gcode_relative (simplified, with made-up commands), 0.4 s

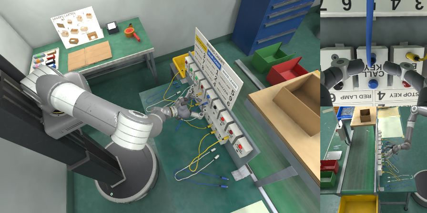R 670 -183 971, 97 -14 -22, 16 98 7, 30, tips 0 -27 159, 30 117 163, 0 26 160, -30 122 160. Base. Camera 287 -576 1781, 17 53 -83, 87 -48 -13

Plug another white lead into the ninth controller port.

G91 G1 X-35.7 Y6.9 Z9.3 A2.7 B14.1 C0.5 S34.5
M100 (thumb) 0.0 0.7 -1.0
M100 (index) 0.0 2.0 -1.6
M100 (ring) 0.0 1.6 -1.4
